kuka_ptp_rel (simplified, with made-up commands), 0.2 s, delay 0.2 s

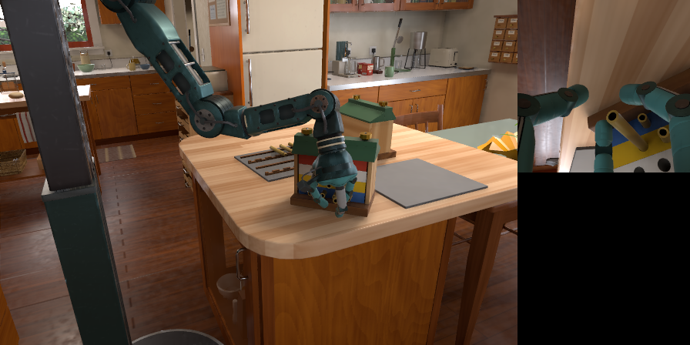R joints 42 27 78 -18 -88 -113, 451 -312 977, 24 23 -94, 27 92 29, 36, tips 0 -26 153, 23 13 152, -24 14 152. Torso joints 834. Base. Camera -23 -971 1377, 36 86 -37, 92 -40 -3

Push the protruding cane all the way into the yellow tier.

PTP_REL {A1 1.93, A2 -1.93, A3 2.57, A4 2.66, A5 -0.59, A6 -1.39}
GRIP(35.6)
